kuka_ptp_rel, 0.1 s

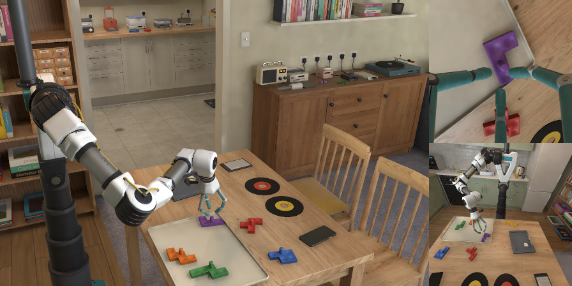R joints 33 47 -50 107 56 -73 19, 565 -200 839, 20 27 -94, 86 41 30, 28, tips 0 -21 199, 17 10 200, -17 10 200. Torso joints 457. Base. Camera -62 -1547 1802, 39 83 -41, 90 -43 0

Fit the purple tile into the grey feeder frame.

PTP_REL {A1 -0.40, A2 -0.80, A3 -0.38, A4 -1.45, A5 -0.69, A6 1.00, A7 -0.51}
GRIP(28.0)
